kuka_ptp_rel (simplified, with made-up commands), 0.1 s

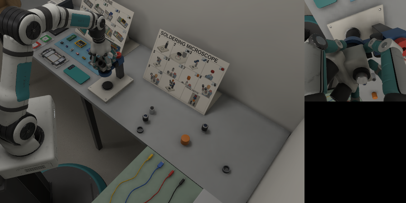R joints -48 25 101 -2 53 87, 425 402 951, 3 0 -100, 79 -61 3, 61, tips 0 -40 144, 33 -9 145, 21 27 145, -24 32 144, -40 -13 146. Torso joints 637. Base. Camera 386 -641 1930, 17 59 -79, 97 -26 2

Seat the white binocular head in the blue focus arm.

PTP_REL {A1 -0.10, A2 0.21, A3 -0.03, A4 -0.01, A5 -0.18, A6 0.11}
GRIP(46.3)
